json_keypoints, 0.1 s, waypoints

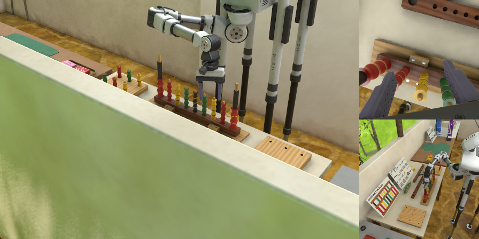R 582 106 181, 17 17 -97, 48 -87 -7, 64. Base. Camera 1873 991 1139, -64 -52 -57, -63 78 0
{"arm": {"points": [561.1, 85.9, 297.8, 561.5, 142.9, 184.2, 601.8, 69.5, 178.5]}, "base": [0.0, 0.0, 0.000]}

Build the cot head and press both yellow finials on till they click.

{"arm": {"points": [571.7, 76.6, 294.2, 579.1, 133.9, 181.0, 605.8, 54.7, 173.8]}, "base": [0.4, -0.3, 0.000]}
